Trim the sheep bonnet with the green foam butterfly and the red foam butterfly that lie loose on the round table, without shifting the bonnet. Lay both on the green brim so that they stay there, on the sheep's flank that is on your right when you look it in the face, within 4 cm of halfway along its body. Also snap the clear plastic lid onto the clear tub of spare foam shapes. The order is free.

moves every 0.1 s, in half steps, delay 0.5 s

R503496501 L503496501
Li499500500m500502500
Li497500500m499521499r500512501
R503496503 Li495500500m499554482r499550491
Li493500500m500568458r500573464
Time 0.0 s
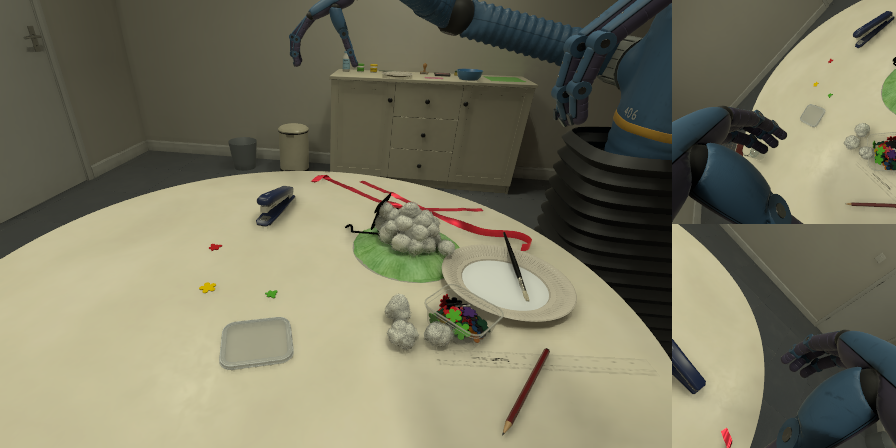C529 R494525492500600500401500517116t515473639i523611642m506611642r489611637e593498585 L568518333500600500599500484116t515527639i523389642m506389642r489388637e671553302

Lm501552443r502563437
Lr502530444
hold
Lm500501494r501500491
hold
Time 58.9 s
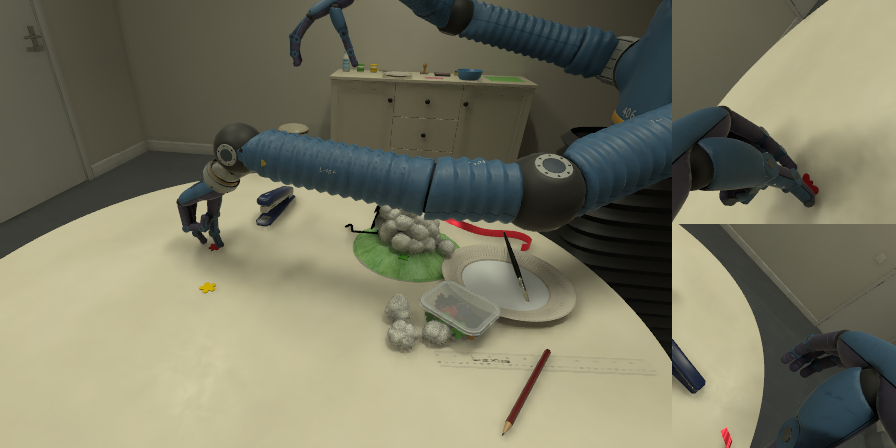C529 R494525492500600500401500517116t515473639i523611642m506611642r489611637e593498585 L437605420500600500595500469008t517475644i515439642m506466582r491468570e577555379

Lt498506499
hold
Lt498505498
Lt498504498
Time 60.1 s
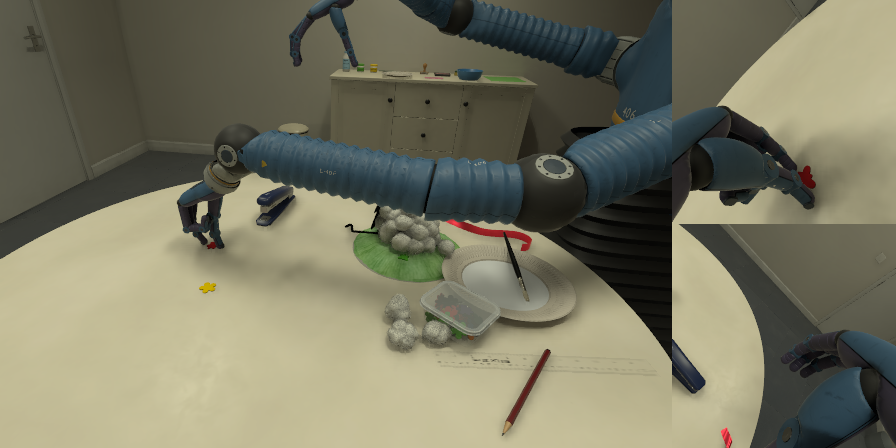C529 R494525492500600500401500517116t515473639i523611642m506611642r489611637e593498585 L437605420500600500595500469009t515476644i515439642m506466582r491468570e578555378

hold
hold
L503488501500506500500
L501484504499510498500
L500486506499518498500
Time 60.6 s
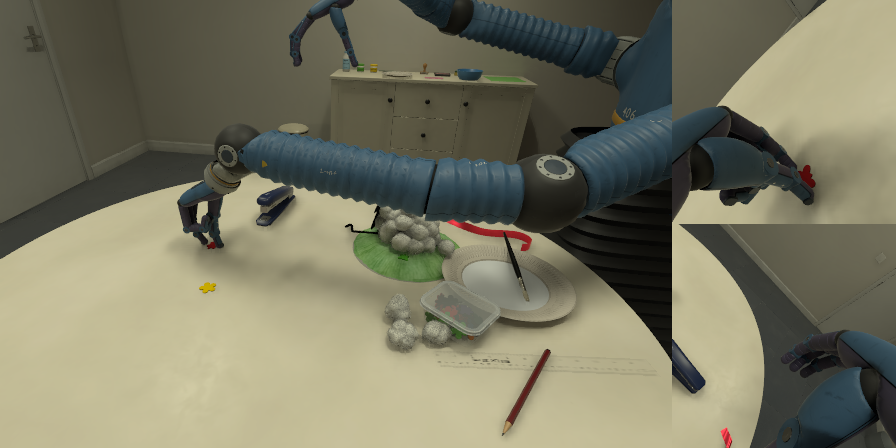C529 R494525492500600500401500517116t515473639i523611642m506611642r489611637e593498585 L437605420500600500595500469006t517472644i515439642m506466582r491468570e578556378

L498492507497524499500
L498496507497528497500
L499496509499530496500
L500494506499524498500t499506499
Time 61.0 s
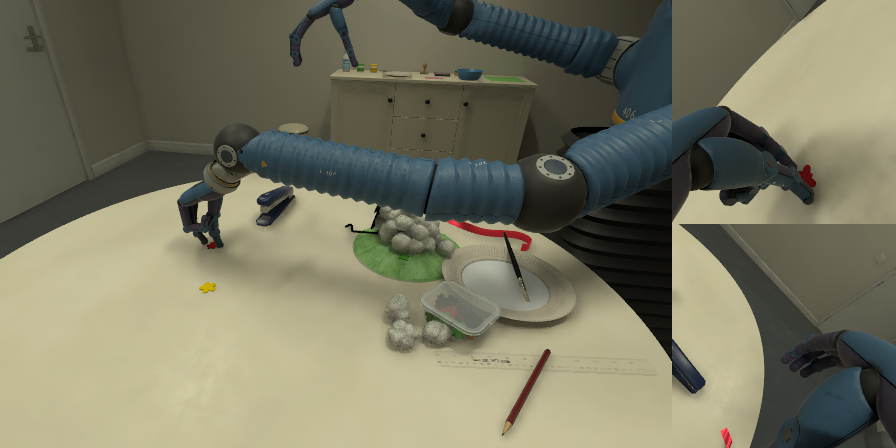C529 R494525492500600500401500517116t515473639i523611642m506611642r489611637e593498585 L437604420500600500594499465005t517472644i515439642m506466582r491468570e577555379

L501494504499518498500t499502499i500502500
L501498502499512498500i500501500
Lt499497499i500504499m500500498r500500498
L505498503498502501500t499503499i500504500m500499500r500501500
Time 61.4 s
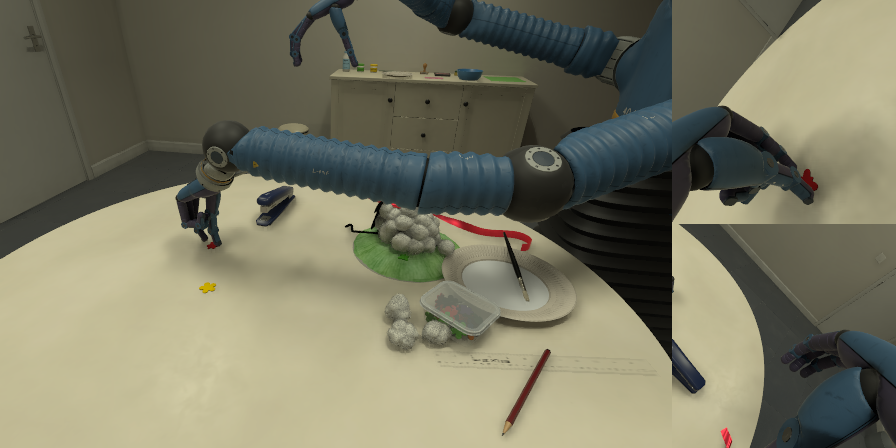C529 R494525492500600500401500517116t515473639i523611642m506611642r489611637e593498585 L436604421502600498585497447005t517472644i515439642m506466582r491468570e574553385

Lm500500501r500500501
Lm500500501r500500501
hold
hold
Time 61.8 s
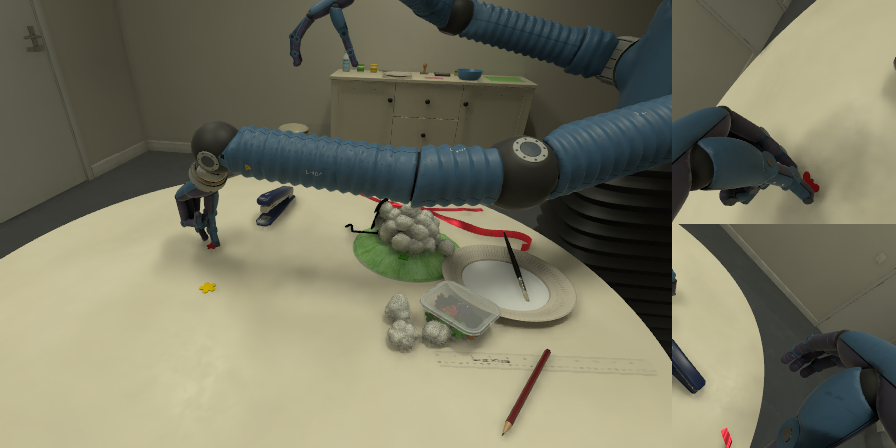C529 R494525492500600500401500517116t515473639i523611642m506611642r489611637e593497585 L436604421503600498579496439005t517472644i515439642m506466582r491468570e573552389

hold
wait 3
Lt498503499
L504496501
hold
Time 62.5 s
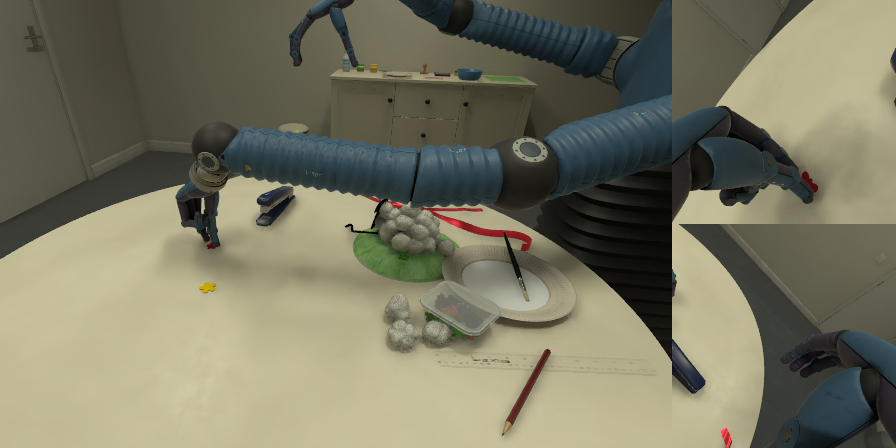C529 R494525492500600500401500517116t515473639i523611642m506611642r489611637e593498585 L436605421503600497579496439003t517471644i515442642m506465581r491468570e573552389

L504498501
hold
hold
Lt499504499
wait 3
Lt499503499
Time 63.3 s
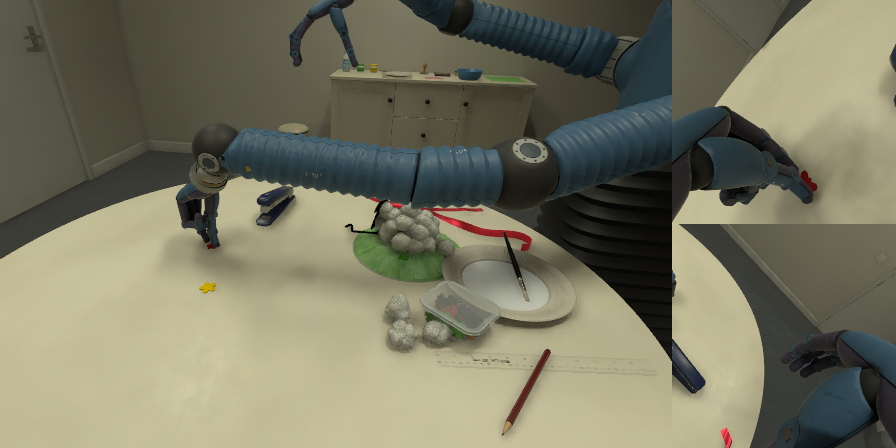C529 R494525492500600500401500517116t515473639i523611642m506611642r489612637e593498585 L436605421503600497579496439003t516471644i515442642m506465581r491468570e573552389

Lt499504499
Lt498505499
Lt499504499
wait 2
L503496503t498504499
Lt498505499
L501494504
L501494504t498505499
Lt498505499
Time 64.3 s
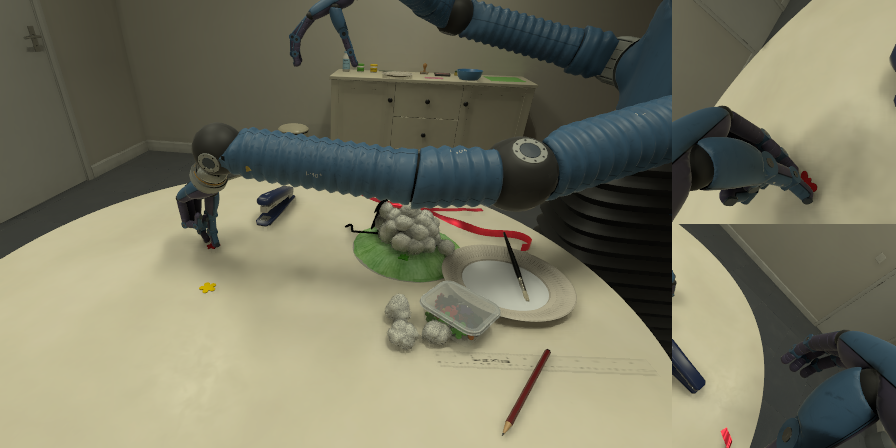C529 R494525492500600500401500517116t515473639i523611642m506611642r489611637e593498585 L436605421503600497579496439003t516471644i515442642m506465581r491468570e573552389

Lt499503499
Lt499503499
hold
Lt499504499
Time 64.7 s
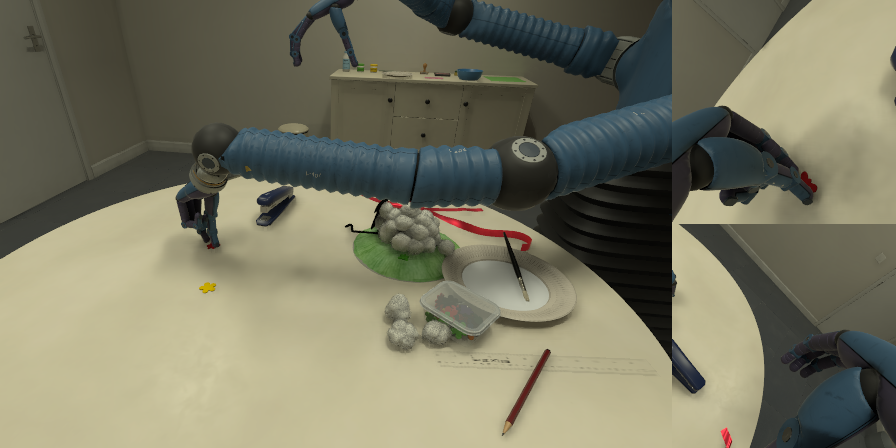C529 R494525492500600500401500517116t515473639i523611642m506611642r489611637e593498585 L436605422503600497579496439004t516472644i515442642m506465581r491468570e573552390

Lt498504499
L503492501t498505499
L504492501
L506492500t499504499
Lt500502499m500500501
L506494500
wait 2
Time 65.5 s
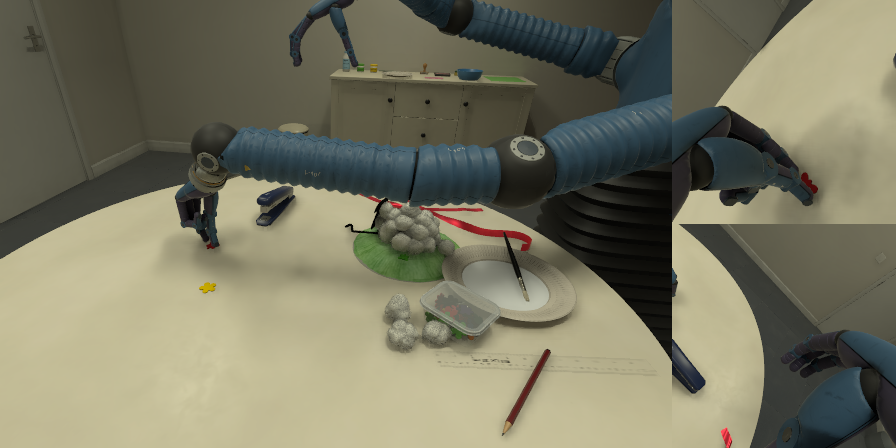C529 R494525492500600500401500517116t515473639i523611642m506611642r489611637e593498585 L435605422503600497579496439005t515473644i515442642m506465581r491468570e572552391

L504496501
hold
hold
L503496501
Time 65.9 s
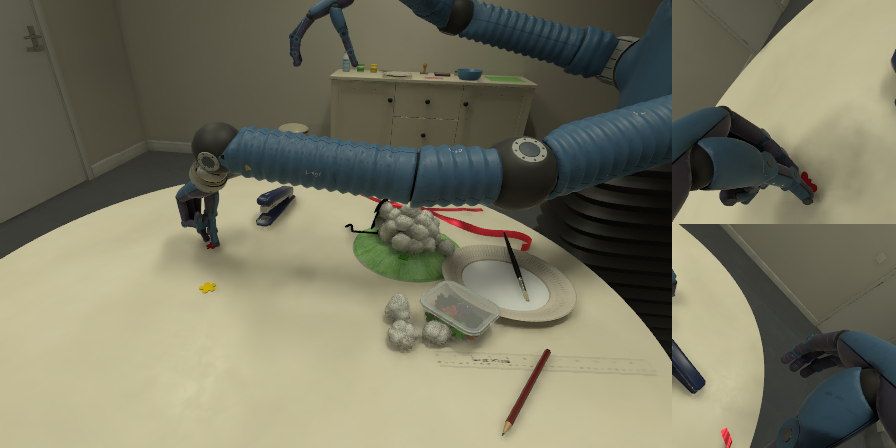C529 R494525492500600500401500517116t515473639i523611642m506611642r489611637e593497585 L436605422503600497579496439004t516472644i515442642m506465582r491468570e573552390

hold
hold
hold
Lt499506499i500499500
Lt499505499
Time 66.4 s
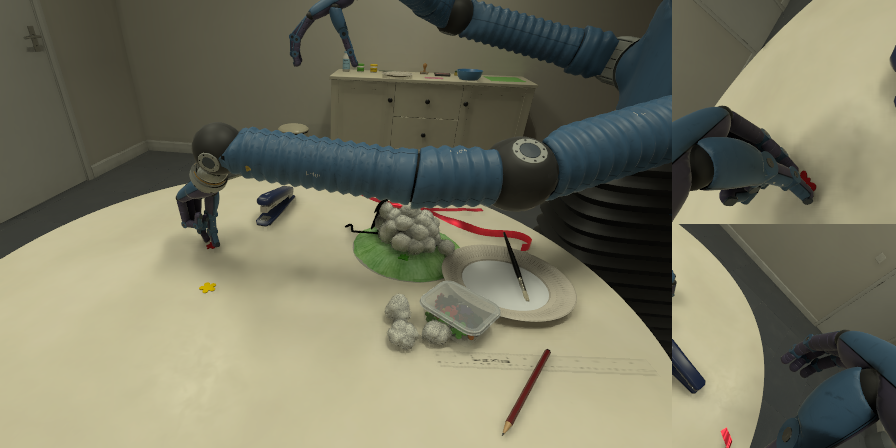C529 R494525492500600500401500517116t515473639i523611642m506611642r489612637e593498585 L436605421503600497579496439003t516472644i515442642m506465582r491468570e573552389

hold
hold
hold
hold
L506496500
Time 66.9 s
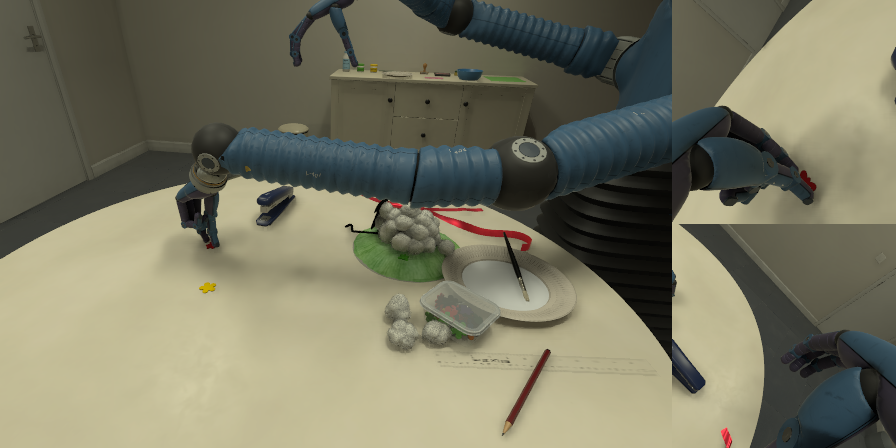C529 R494525492500600500401500517116t515473639i523611642m506611642r489611637e593498585 L436605421503600497579496439004t516473644i515442643m506465582r491468570e573552390

hold
hold
hold
Lt498505499
hold
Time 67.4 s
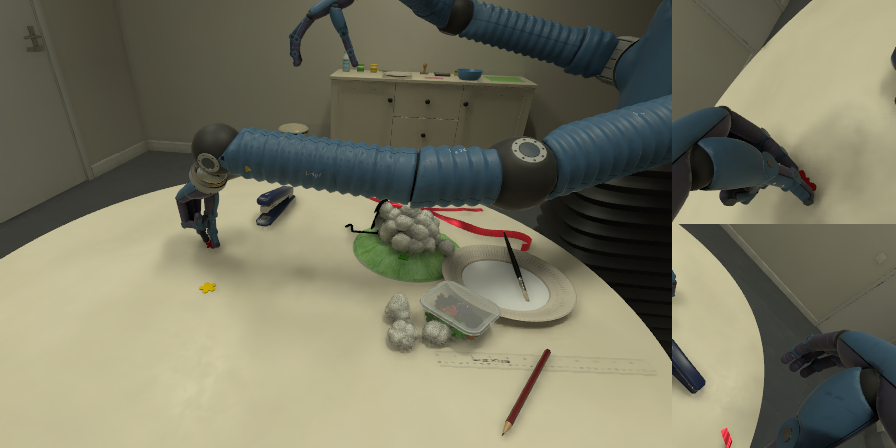C529 R494525492500600500401500517116t515473639i523611642m506611642r489611637e593498585 L436605421503600497579496439005t516473644i515441643m506465582r491468570e573552390

Lt498506499
hold
Lt499503499
Lt500500499i500501500
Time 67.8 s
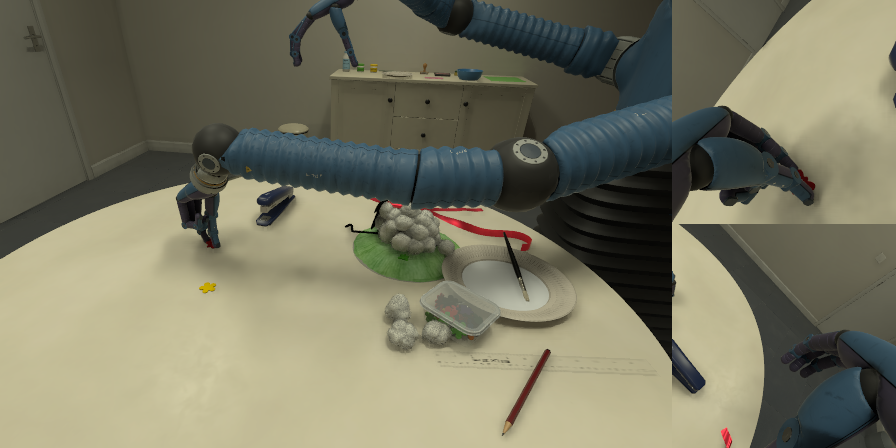C529 R494525492500600500401500517116t515473639i523611642m506611642r489611637e593498585 L436605421503600497579496439005t516473644i515441643m506465582r491468570e573553389

Lt500496498i500505500
L504494501t499495498
L506494500t499495498i500506499m500500499
L506496500t498495499i499506500
